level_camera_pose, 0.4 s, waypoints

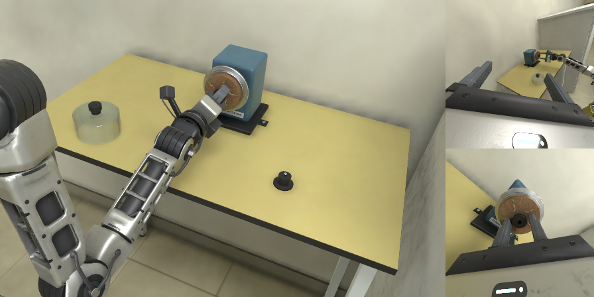R 23 471 795, 40 0 92, 50 -84 -22, 38. L -645 216 756, 95 7 32, 26 43 -86, 110. Camera 1436, 4 61 79, 100 -7 0
R506618449540500592550416478038 L339554439595507532526543414110

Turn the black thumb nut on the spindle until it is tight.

R505618449540500591477403511038 L339554439594507532526543414110
